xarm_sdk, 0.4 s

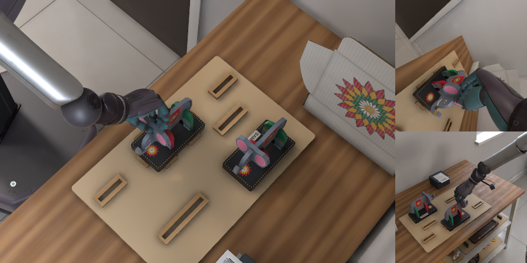R 563 -113 153, 41 -8 -91, 26 97 3, 5, tips 15 35 125, 20 56 126, 4 54 125, -13 50 121, -28 51 110. Camera 784 -616 1318, -9 41 -91, 94 33 5
arm.set_servo_cartesian([563.1, -113.4, 153.2, 177.9, 24.5, 164.1])
arm.set_gripper_position(40)
arm.move_thumb(15.0, 35.3, 124.6)
arm.move_index(20.2, 55.5, 126.0)
arm.move_middle(3.7, 54.2, 124.7)
arm.move_ring(-13.0, 50.5, 121.2)
arm.move_little(-28.0, 51.1, 109.6)

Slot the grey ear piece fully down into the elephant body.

arm.set_servo_cartesian([563.7, -111.4, 162.6, 178.0, 24.3, 164.2])
arm.set_gripper_position(108)
arm.move_thumb(14.9, 30.1, 125.0)
arm.move_index(20.3, 59.9, 126.3)
arm.move_middle(3.6, 58.5, 124.7)
arm.move_ring(-13.7, 55.9, 121.8)
arm.move_little(-28.0, 56.1, 109.6)
